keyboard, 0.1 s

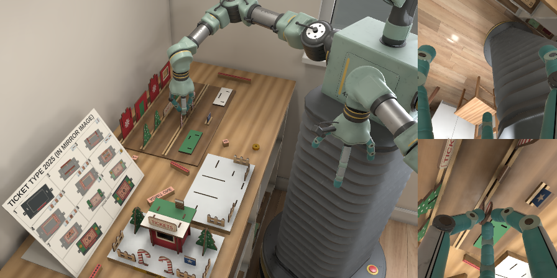R -97 959 1233, 0 100 0, 94 0 -33, 11, tips 0 -13 147, 12 7 146, -12 7 147. L 347 736 734, 0 100 0, -65 0 76, 142, tips 0 82 147, 71 -41 147, -71 -41 147. Base. Camera 1053, 0 67 74, 100 0 0

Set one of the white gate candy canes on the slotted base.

R> x9 thumb 0 1 0 index -1 -1 0 middle 1 -1 0
